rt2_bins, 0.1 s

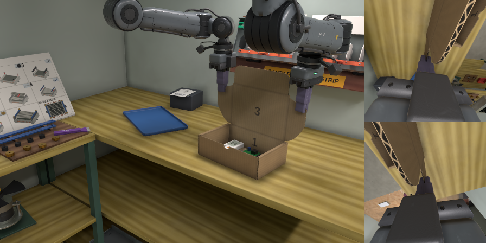R 366 -98 197, -2 3 -100, 99 16 -1, 2. L 295 196 198, 0 -4 -100, -95 -30 1, 2. Base. Camera -419 -751 512, 47 81 -35, 87 -50 0

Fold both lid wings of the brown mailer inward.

0 125 128 128 128 126 114 255 125 127 128 127 126 142 254 128 128 128
